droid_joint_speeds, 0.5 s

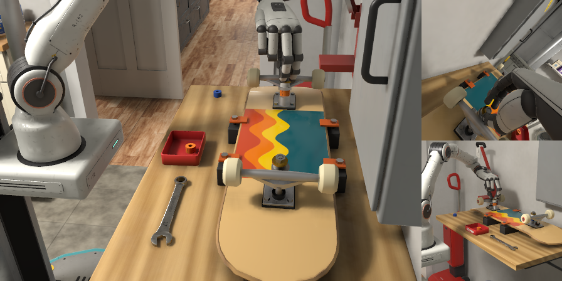R joints -36 36 71 -87 119 74, 644 194 142, 2 -26 -97, 27 -93 25, 19, tips 21 47 177, 34 87 178, 9 87 178, -14 57 94, -30 56 84. Torso joints 492. Base. Camera 647 -903 573, -16 85 -50, 99 16 -4

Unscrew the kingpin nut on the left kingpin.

[0.00, -0.02, 0.02, 0.01, -0.04, -0.02, 0.93, 0.000, 0.013, -0.001, 0.000, -0.008, 0.000, 0.000, -0.009, 0.000, 0.000, 0.000, 0.000, 0.000, 0.000, 0.000, 0.000, 0.000, 0.000, 0.000]
